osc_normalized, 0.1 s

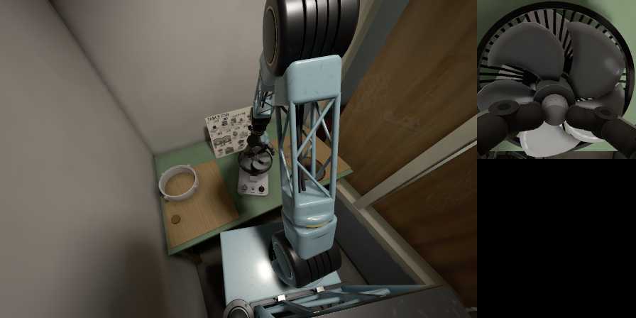R 596 -10 981, 1 -3 -100, 23 -97 3, 19, tips 0 -23 158, 30 100 175, 0 19 160, -30 97 176. Base. Camera 14 191 1700, 61 -10 -78, -16 -99 0

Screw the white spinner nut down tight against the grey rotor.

[-0.002, 0.003, 0.001, -0.013, -0.003, -0.299, 0.95, 0.000, 0.000, 0.000, 0.000, 0.000, 0.000, 0.000, 0.000, 0.000, 0.000, 0.000, 0.000, 0.000, 0.000, 0.000]
